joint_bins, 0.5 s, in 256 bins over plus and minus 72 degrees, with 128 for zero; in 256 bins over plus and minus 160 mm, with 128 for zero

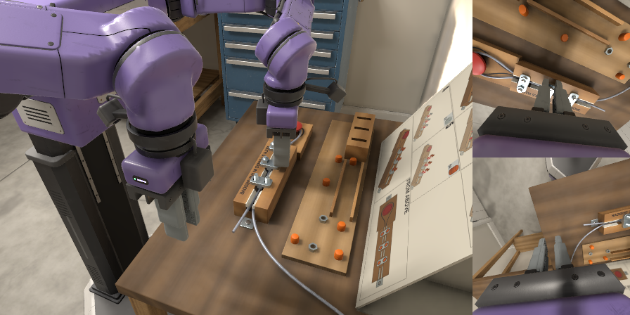R joints 159 54 26 121 -35 -88 68, 418 -277 143, 0 0 -100, 1 100 0, 18. L joints 90 20 89 96 -55 -109 -54, 458 -3 62, 0 0 -100, 25 -97 0, 12. Torso joints 706. Base. Camera 623 -520 472, -36 71 -60, 91 42 -5

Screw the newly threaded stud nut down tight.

128 128 128 128 128 128 128 48 113 124 144 127 125 109 36 0 128 128 128 128
